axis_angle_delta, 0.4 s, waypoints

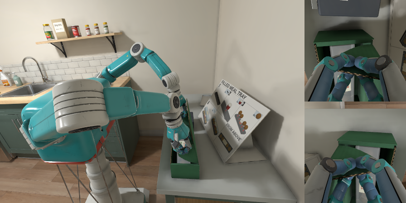R 522 -198 150, 25 -3 -97, -62 76 -18, 0, tips 0 -7 122, 8 0 123, 0 6 123, -6 0 123. L 543 63 148, 25 -2 -97, 73 66 18, 1, tips 0 8 121, 9 0 123, 0 -6 121, -7 0 121. Base. Camera 472 -659 584, -11 90 -42, 99 7 -11

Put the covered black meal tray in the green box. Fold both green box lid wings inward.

right position: -1.9 0.5 -2.0; rotation: -0.06 -1.00 -0.03 17.2; gripper: 0.0; thumb: 0.0 2.3 -1.8; index: -3.7 0.0 -3.6; middle: 0.0 -3.5 -3.3; ring: 3.5 0.0 -3.4
left position: -2.0 -0.2 -2.0; rotation: -0.08 -1.00 0.06 17.7; gripper: 0.0; thumb: 0.0 -2.1 -1.7; index: -3.6 0.0 -3.3; middle: 0.0 3.1 -2.9; ring: 3.2 0.0 -3.1
base: 0.0 0.0 0.0
